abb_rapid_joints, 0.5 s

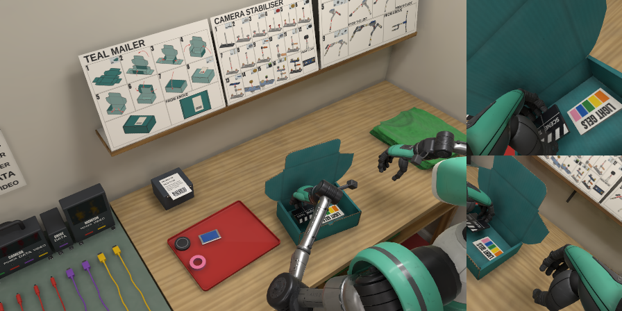R joints 55 73 -56 123 60 -55 38, 476 -214 1017, 6 11 -99, 96 27 9, 33, tips 15 23 125, 21 71 126, 4 71 125, -13 72 122, -27 74 109. L joints 39 23 -49 102 14 -83 49, 520 60 911, 0 0 -100, -100 1 0, 54, tips 14 -11 124, 21 -79 125, 4 -80 126, -12 -77 122, -27 -91 109. Torso joints 320. Base. Camera -273 661 2019, 69 -29 -66, -40 -92 -2
T_ROB_R: MoveAbsJ [54.9,73.3,-56.1,122.9,59.9,-55.0,37.7], vmax, fine, tool0;
T_ROB_R: g_MoveTo 33.0;
T_ROB_R: Set_thumb [15.0,23.1,124.6];
T_ROB_R: Set_index [20.8,71.1,125.6];
T_ROB_R: Set_middle [3.9,71.2,125.2];
T_ROB_R: Set_ring [-12.8,71.9,121.6];
T_ROB_R: Set_little [-27.1,74.0,109.3];
T_ROB_L: MoveAbsJ [39.1,23.2,-48.6,101.6,14.5,-83.3,49.1], vmax, fine, tool0;
T_ROB_L: g_MoveTo 53.6;
T_ROB_L: Set_thumb [14.4,-10.8,124.2];
T_ROB_L: Set_index [21.3,-79.2,125.1];
T_ROB_L: Set_middle [4.0,-79.7,125.6];
T_ROB_L: Set_ring [-12.4,-77.2,121.9];
T_ROB_L: Set_little [-27.5,-90.6,108.8];
Set_torso [320.2];
Set_base [0.0,0.0,0.0];

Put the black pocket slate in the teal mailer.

T_ROB_R: g_MoveTo 33.6;
T_ROB_R: Set_thumb [15.1,23.0,124.7];
T_ROB_R: Set_index [20.9,71.9,125.3];
T_ROB_R: Set_middle [3.9,71.4,125.2];
T_ROB_R: Set_ring [-12.8,72.1,121.7];
T_ROB_R: Set_little [-27.2,73.8,109.3];
T_ROB_L: MoveAbsJ [36.4,23.2,-49.7,98.6,12.1,-78.1,49.9], vmax, fine, tool0;
T_ROB_L: g_MoveTo 39.0;
T_ROB_L: Set_thumb [14.3,-22.7,123.3];
T_ROB_L: Set_index [21.1,-72.6,124.5];
T_ROB_L: Set_middle [4.1,-75.6,124.8];
T_ROB_L: Set_ring [-12.4,-76.0,121.8];
T_ROB_L: Set_little [-27.5,-90.7,108.9];
Set_base [0.2,0.3,0.0];
